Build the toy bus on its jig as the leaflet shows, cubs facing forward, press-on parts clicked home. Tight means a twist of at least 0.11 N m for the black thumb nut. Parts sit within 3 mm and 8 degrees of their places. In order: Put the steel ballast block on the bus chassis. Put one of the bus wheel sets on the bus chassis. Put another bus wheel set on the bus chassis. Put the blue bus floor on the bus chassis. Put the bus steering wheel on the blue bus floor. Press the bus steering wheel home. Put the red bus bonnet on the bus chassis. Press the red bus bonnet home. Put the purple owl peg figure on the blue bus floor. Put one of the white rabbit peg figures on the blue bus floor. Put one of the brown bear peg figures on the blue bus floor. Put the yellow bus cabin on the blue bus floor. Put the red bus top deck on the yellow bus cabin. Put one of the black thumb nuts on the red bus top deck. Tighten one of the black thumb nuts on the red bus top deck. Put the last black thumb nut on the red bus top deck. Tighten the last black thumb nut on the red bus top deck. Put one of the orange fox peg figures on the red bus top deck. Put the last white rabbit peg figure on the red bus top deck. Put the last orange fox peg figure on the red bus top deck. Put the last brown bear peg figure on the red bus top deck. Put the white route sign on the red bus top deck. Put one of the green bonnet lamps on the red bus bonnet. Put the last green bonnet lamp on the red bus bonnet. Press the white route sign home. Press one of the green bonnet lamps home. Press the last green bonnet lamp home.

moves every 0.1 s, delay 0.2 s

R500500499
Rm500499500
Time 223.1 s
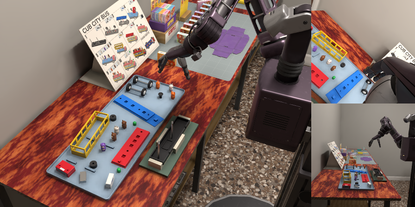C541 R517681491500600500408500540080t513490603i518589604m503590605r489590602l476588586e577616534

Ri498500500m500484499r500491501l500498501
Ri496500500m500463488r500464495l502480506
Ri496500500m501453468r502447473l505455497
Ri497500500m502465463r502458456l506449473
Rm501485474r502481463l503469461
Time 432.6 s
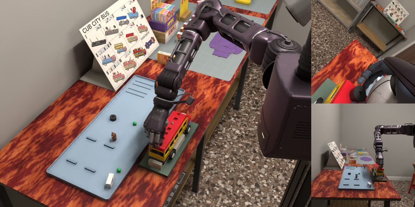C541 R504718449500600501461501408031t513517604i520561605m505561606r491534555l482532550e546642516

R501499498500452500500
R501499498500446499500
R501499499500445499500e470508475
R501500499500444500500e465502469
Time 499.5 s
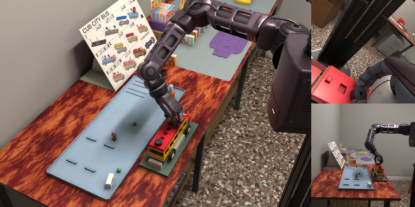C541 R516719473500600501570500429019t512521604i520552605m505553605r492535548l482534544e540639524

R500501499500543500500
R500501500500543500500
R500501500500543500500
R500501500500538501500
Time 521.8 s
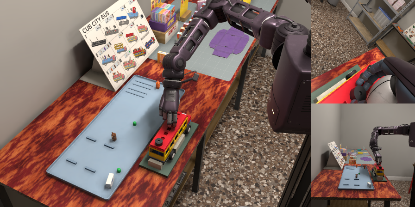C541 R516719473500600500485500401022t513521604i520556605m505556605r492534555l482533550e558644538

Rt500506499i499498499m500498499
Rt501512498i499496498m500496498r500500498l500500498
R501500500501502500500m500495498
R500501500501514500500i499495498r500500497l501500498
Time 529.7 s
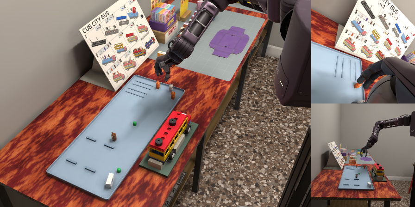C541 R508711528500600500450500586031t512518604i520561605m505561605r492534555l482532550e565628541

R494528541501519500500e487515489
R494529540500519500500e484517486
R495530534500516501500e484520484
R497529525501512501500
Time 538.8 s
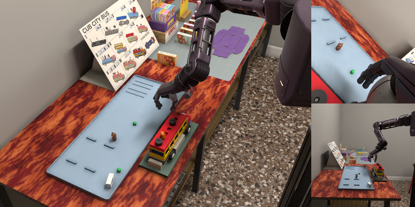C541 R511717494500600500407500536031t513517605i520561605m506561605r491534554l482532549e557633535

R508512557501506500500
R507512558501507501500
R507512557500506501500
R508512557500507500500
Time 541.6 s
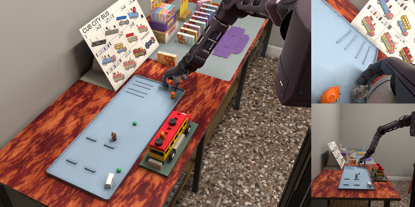C541 R518743549500600500415500553031t513518605i520561605m506561605r491534555l482532550e573642541

hold
Re507504501
Re512508501
Re515510501
Re514510500
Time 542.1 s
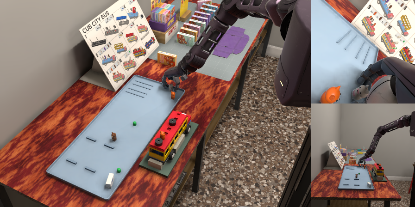C541 R518743549500600500415500553031t513518605i520561605m506561605r491534555l482532550e576643541

Re514511499
Re513510499
Re513511498
Re513511498
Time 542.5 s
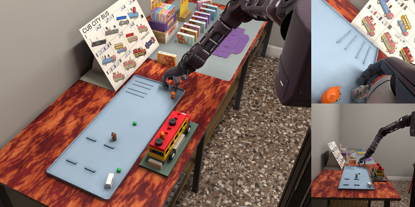C541 R518743549500600500415500553031t513518605i520561605m506561605r491534555l482532550e580646541

Re513512497
Re511511497
hold
hold
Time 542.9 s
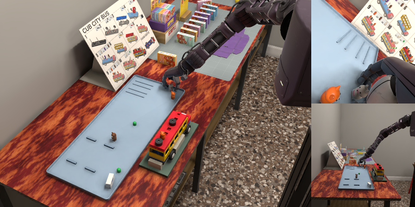C541 R518743549500600500415500553031t513518605i520561605m506561605r491534555l482532550e586651540

hold
Rt500505500i500494500m500495500
hold
Rt500505500i500494500m500495500
Rt500505500i500494500m500495500
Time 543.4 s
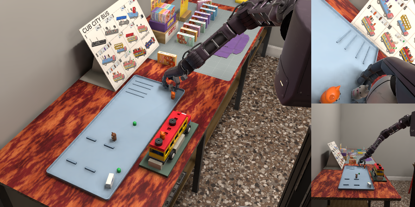C541 R518743549500600500415500553029t513518605i520560606m506560605r491534555l482532550e587652540

Rt500504500i500494500m500495500
Rt500504500i500494500m500495500
Rm500495500
Rt500500499i500499499m500495500
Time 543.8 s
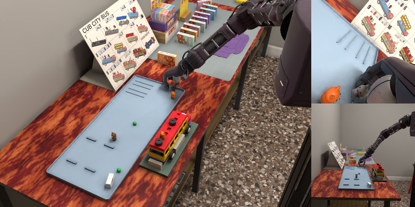C541 R518743549500600500415500553014t513525605i520552606m506553605r491534555l482532550e587652540

Rt500506498i499497498m499499499
Rt501510498i499496499m499499499r500500498l501501498
R500495499t501508499m500500499
R500485498500499500500m500498499r500500498
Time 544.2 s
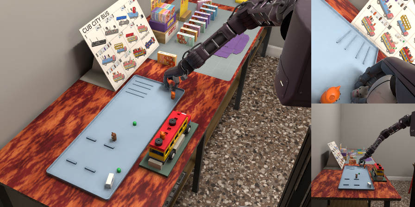C541 R518743549500600500415500553013t512525604i520550605m505550605r491534555l482532550e587652540

R500473492501493500500r500500498l500500498
R499464479501481500500r500500498
R498463467500470500500t501506498r500500498
R498470460499464499500t501507497i499495498m500497498r500501498l500501499
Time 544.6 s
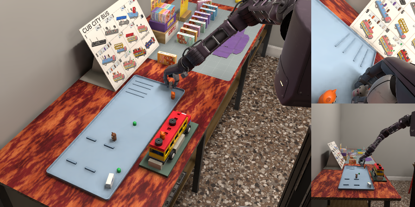C541 R518736547500600501412499548012t513526605i520550606m505551605r492534552l482533547e589645543

R498479458499461499500t501508497m500496498l500501498
R497485456500459499500t501508498r500501498
R497488460500463500500m500497499
R497491466499469500500r500501498l500501499
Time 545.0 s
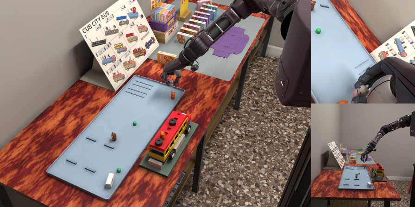C541 R517725532500600500400500501012t513526604i520550606m505551605r492535550l482534545e588636546

R499493473499475500500
R499494477499479500500
R499494480500483500500
R499495483500486500500
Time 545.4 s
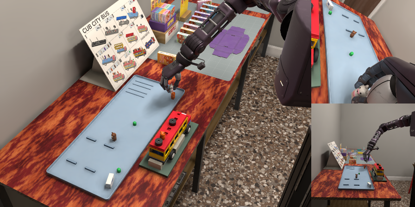C541 R516722520500600500408500462012t513526604i520550606m505551605r492536548l482535544e582631546

R500496482500485500500
R499494476500479500500
R498491468500472500500
R498489461500465500500
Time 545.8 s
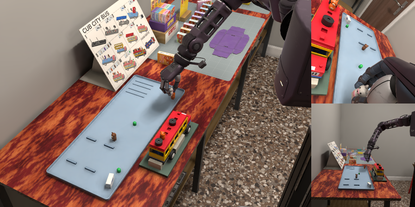C541 R516720514500600500418500443012t513526604i520550606m505551605r492536548l482535544e577630545

R498488457500462500500
R498488456500460500500e474505489
R498488456500460499500
R497487457500460499500
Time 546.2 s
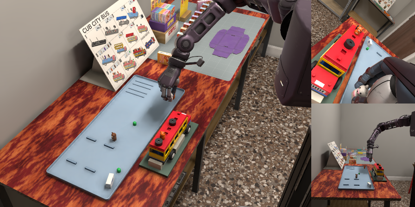C541 R515716499500600500452500412012t513526604i520550606m505551605r492536548l482535544e570633542

R497488457500460500500
R497489457500460500500
R498492457500461500500e461504471
R498496457500461500500e459504465
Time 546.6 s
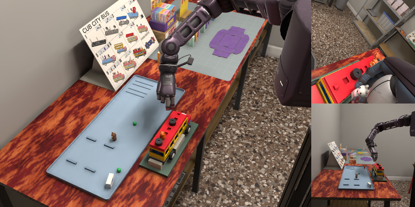C541 R514711482500600500506500400012t513526604i520550606m505551605r492536548l482535544e556635534

R498504465500467500500
R499516479500481499500
R501521493
R502514499
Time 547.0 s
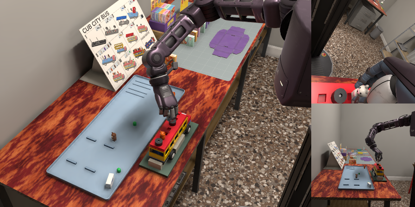C541 R513711467500600500552500415012t513526604i520550606m505551605r492536548l482535544e543638521

R501504500500500501500
hold
hold
R501501499501503500500
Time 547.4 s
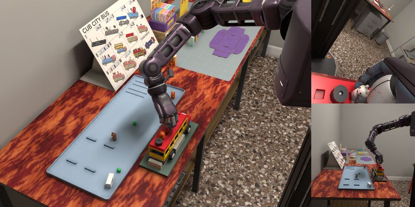C541 R513716467501600500554500416012t513526604i520550606m505551605r492536548l482535544e543641520

R501503499501505499500
R501505500
R501505499
R501506499
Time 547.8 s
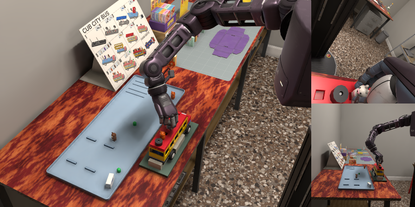C541 R513717467501600501551500414012t513526604i520550606m505551605r492536548l482535544e543641520

R501506499
hold
hold
hold
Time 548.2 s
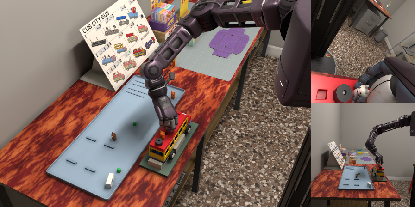C541 R513719467501600501550500414012t513526604i520550606m505551605r492536548l482535544e543643520

Rt500504499i500498499m500499499
Rt500501500i500500501m500499500
R500499499t500498500i500502500m500502500
R500497499t500496500i500504500m500504500
R500492499t500491500i500511499m500510500r500500501l500500501
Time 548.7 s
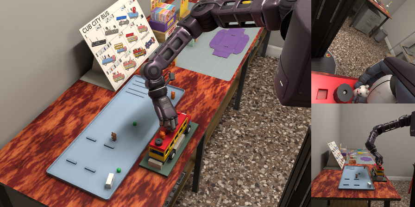C541 R513719467501600501550500414013t512525605i520550606m505551605r492536548l482535544e543643520

R501485499t500493500r500499504l500498502
R502477500500501500500t500496500r500500503l500499502
R503472505500504500500m500501500r500499504l501498503e506481515
R509476520500515500500r500498503e521480529
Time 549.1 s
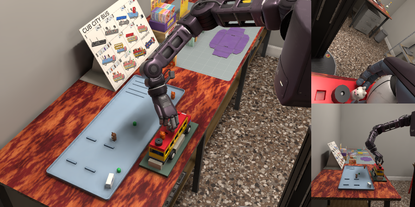C541 R513715467501600501550500414030t512517605i520560605m505561605r492535550l481534545e544640522

R515484537500526500500l501499502e540482541
R520495548499534500500i500499500r500500502e553488544
R522503551499535500500r500500502l500500501e556490538
R521508550500535500500l500500501
